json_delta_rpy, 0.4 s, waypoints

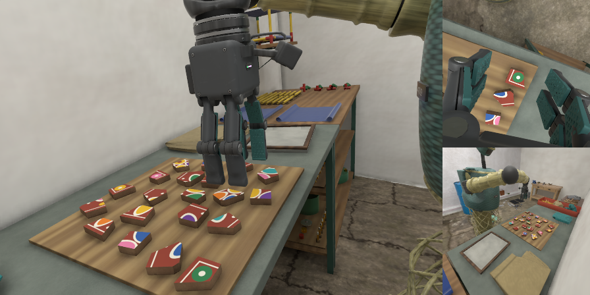R 454 265 212, -1 0 -100, 5 100 0, 70. Base. Camera 328 579 344, 41 -86 -31, -91 -38 -13

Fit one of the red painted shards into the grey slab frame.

{"arm": {"position": {"x": 129.4, "y": -59.2, "z": -43.8}, "rotation": {"roll": 0.0, "pitch": -0.5, "yaw": -2.2}}, "base": {"forward": 0.1, "left": 0.0, "turn_left": 0.0}}
